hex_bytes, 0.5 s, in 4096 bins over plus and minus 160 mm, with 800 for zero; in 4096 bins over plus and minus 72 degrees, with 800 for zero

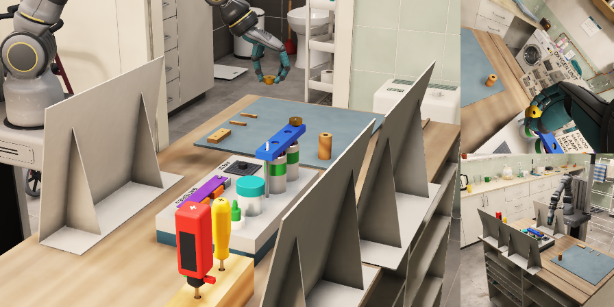R 79 437 1447, 0 100 1, 98 0 -19, 21, tips 13 22 104, 20 55 105, 6 56 105. Base. Camera 689, -1 39 92, 100 1 0

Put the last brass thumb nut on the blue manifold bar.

818803802800800800EE480080080080080080080080080080070A800
